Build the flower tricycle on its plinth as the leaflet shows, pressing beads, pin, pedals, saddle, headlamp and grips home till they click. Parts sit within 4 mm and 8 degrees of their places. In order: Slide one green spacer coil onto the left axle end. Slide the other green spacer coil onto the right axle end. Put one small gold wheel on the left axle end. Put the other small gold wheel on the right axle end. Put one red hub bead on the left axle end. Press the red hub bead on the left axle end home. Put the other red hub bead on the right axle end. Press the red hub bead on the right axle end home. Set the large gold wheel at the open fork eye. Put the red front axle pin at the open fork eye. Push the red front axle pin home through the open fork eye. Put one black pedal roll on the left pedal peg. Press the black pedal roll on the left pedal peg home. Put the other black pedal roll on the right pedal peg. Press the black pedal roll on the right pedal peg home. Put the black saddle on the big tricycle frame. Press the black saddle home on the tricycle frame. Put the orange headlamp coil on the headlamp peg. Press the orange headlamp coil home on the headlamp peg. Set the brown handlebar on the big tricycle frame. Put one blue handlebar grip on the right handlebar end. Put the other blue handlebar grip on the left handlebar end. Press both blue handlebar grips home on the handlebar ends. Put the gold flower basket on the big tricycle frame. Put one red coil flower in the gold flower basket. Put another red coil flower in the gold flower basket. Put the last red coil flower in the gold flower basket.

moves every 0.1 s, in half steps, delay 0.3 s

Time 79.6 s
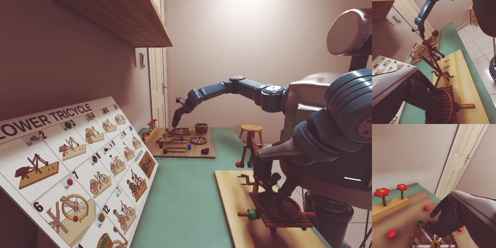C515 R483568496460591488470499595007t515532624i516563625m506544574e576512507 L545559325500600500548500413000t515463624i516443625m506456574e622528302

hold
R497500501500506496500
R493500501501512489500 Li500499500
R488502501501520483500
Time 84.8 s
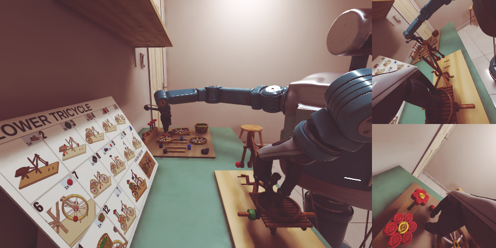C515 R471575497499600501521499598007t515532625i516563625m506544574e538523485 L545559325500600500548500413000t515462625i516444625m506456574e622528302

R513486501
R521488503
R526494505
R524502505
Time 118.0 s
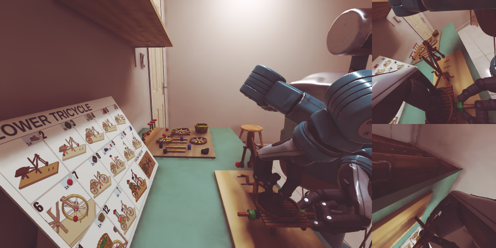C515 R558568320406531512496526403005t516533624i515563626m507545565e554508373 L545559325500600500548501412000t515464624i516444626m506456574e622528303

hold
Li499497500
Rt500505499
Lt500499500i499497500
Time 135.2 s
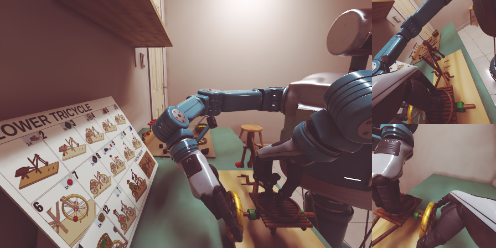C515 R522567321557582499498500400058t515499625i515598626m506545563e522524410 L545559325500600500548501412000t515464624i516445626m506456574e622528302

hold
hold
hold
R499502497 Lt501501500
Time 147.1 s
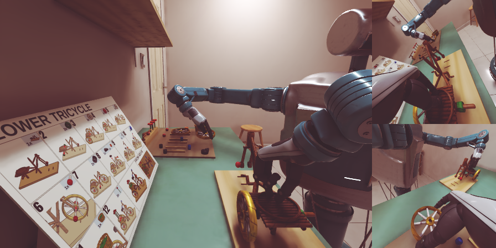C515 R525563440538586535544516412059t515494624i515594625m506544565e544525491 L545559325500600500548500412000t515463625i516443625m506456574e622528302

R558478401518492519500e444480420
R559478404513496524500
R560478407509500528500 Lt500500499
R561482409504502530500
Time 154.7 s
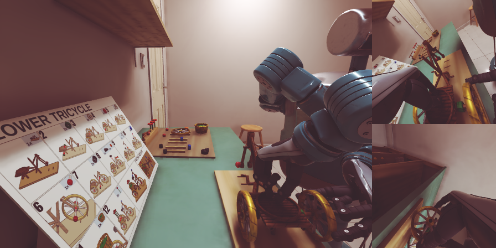C515 R565567319409541502498500400060t514495624i515594625m506546563e562498371 L545559325500600500548500412000t515463624i516444625m506456574e622528303

R482500501e477514507
R480498500e476512509 Li499498500
R482502501e476512509
R487500499e481512507
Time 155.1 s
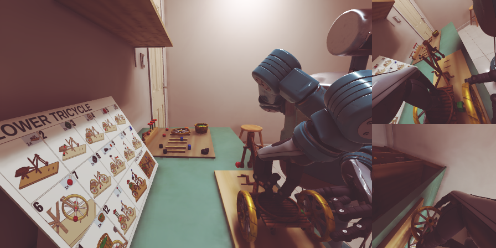C515 R564567319409541502498500400060t515494624i515594625m506546563e561499372 L545559325500600501548501413000t515463624i516444626m506456574e622528303

Re490512502
hold
Lt499500500
hold
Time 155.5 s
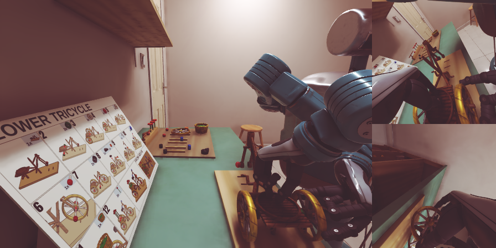C515 R561567319409541501498500400060t515494624i515594625m506546563e555502373 L545559325500600500548500412000t515463624i516443625m506456574e622528303

hold
hold
hold
hold
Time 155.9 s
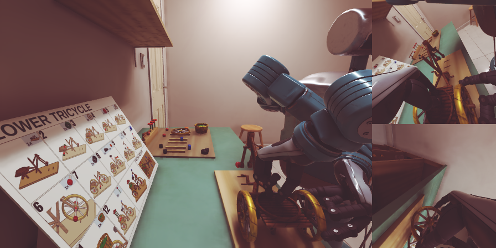C515 R561567319409541502498500400060t515494624i515594625m506546563e555502373 L545559325500600500548500412000t515463624i516443625m506456574e622528303

hold
hold
hold
Lt500499500
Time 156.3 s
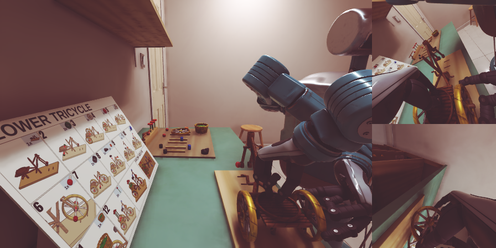C515 R561567319409541502498500400060t515494624i515594625m506546563e555502373 L545559325500600500548500413000t515463624i516443625m506456574e622528303

Li499499501
hold
hold
hold
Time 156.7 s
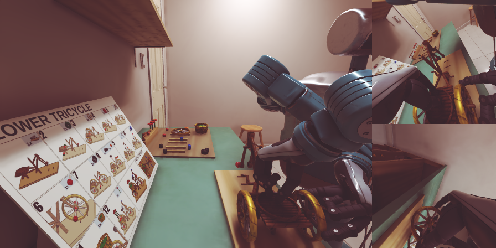C515 R561567319409541502498500400060t515494624i515594625m506546563e555502373 L545559325500600500548500413000t515463624i516443625m506456574e622528303

hold
Lt500501500i499497500
hold
Rt500512502i500487501
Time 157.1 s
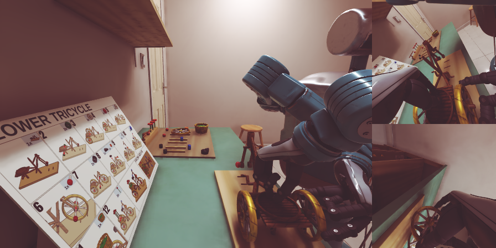C515 R561567319409541502498500400060t515494624i515594625m506546563e555502373 L545559325500600501548501412000t515462624i516444626m506456574e622528303

Rt500505501i500494501
Rt500499500i500501500
Rt500499500
Rt500499500i500502500
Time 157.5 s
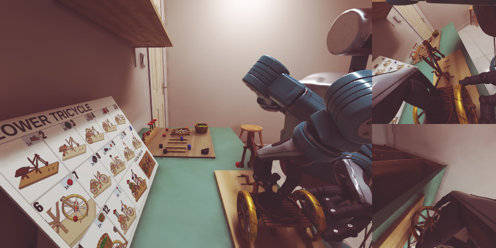C515 R561567319409541502498500400061t515494624i515594625m506546563e555502373 L545559325500600501548501412000t515462624i516444625m506456574e622528303

Rt500499500i500502500
Rt500496499i500505500m500500501
Rt500496499i500509498m500499505
Rm500499506
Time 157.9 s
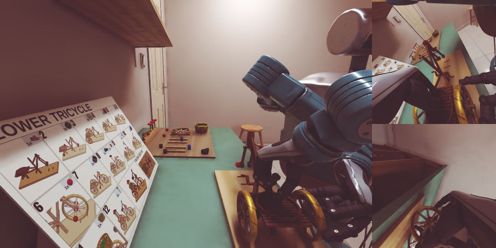C515 R561567319409541502498500400064t515492624i515596625m506546563e555502373 L545559325500600500548501412000t515462624i516444625m506456574e622528303

Rm500500506 Lt500502501
Rm500500506
Rm500499505 Li499497501
Rm500499504
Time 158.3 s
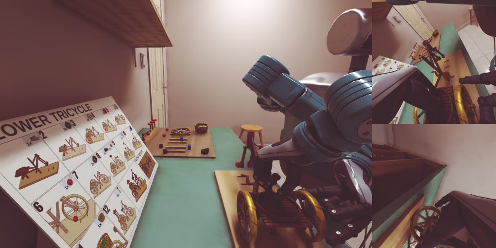C515 R561567319409541502498500400071t515488623i515604624m506545567e555502373 L545559325500600500548501412000t515462624i516444625m506456574e622528303

hold
hold
hold
Lt500503501
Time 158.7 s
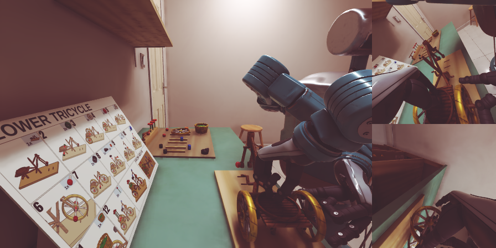C515 R561567319409541502498500400072t515488623i515606623m506544574e555502373 L545559325500600500548500412000t515462624i516444626m506456574e622528303

Lt500503500
hold
R504500500 Lt500504500
R511498501e500514496
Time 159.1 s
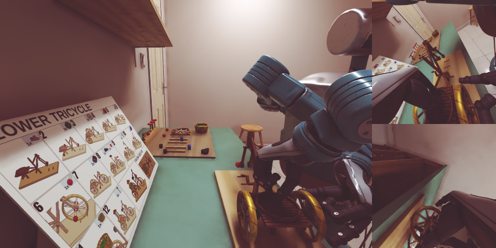C515 R561567319409541502498500400072t515488623i515606623m506544574e555502373 L545559325500600500548500412000t515462624i516444626m506456574e622528303

R524496500e502522492
R534494498e506530487 Lt500501501
R534492498e508526488 Lt500500501
R525496498e507524490
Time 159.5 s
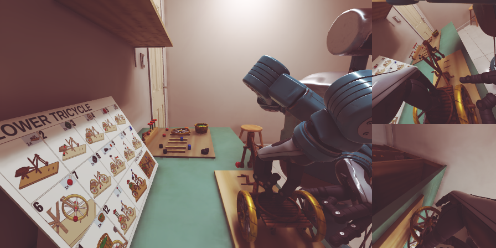C515 R562567319409541502498500400072t515488623i515606623m506544574e555503373 L545559325500600500548501412000t515464624i516444626m506456574e622528302

R512498499
Lt499500500
Lt500499500
hold
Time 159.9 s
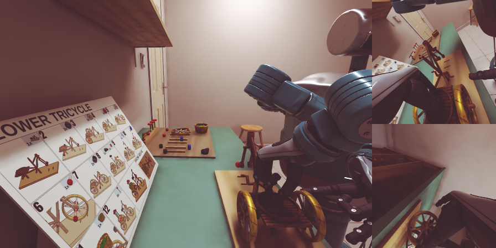C515 R569565319409541502498500400072t515488623i515606623m506544574e556508371 L545559325500600500548500412000t515464625i516443626m506456574e622528302

hold
Li500498501
Li500499500
hold
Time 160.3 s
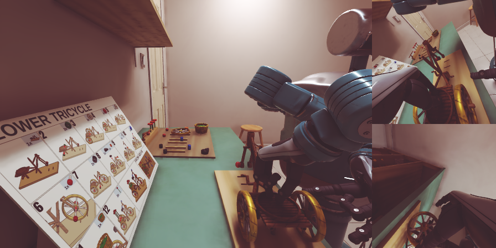C515 R569565319409541502498500400072t515488623i515606623m506544574e556509371 L545559325500600500548500413000t515463625i516443626m506456574e622528302

Lt500499499
hold
hold
hold
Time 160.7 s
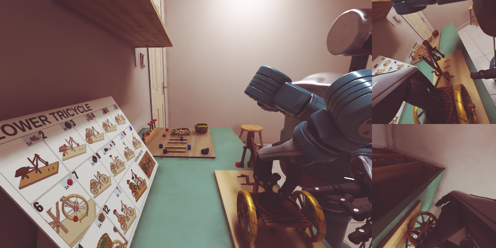C515 R569565319409541501498500400072t515488623i515606623m506544574e556509371 L545559325500600500548500413000t515463625i516443626m506456574e622528302

hold
hold
hold
hold
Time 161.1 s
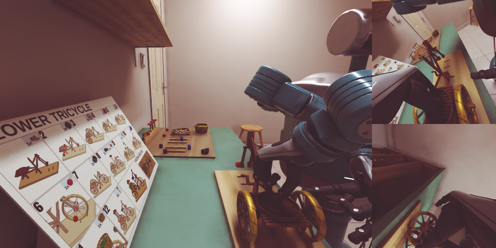C515 R569565319409541501498500400072t515488623i515606623m506544574e556509371 L545559325500600500548500412000t515463624i516443625m506456574e622528302

hold
Li499499501
Lt500499500
hold
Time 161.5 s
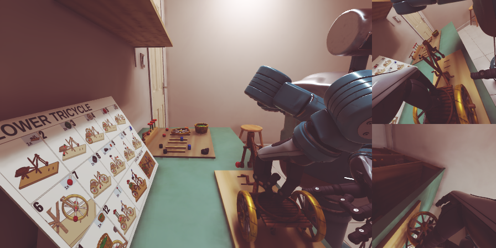C515 R569565319409541501498500400072t515488623i515606623m506544574e556509371 L545559325500600500548501412000t515463624i516444625m506456574e622529302

hold
Lt500501500
Lt500501500
hold
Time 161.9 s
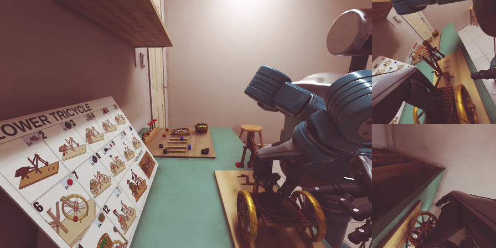C515 R569565319409541502498500400072t515488623i515606623m506544574e556509371 L545559325500600501548501412000t515462624i516444626m506456574e622529302

Li499497500
hold
hold
hold
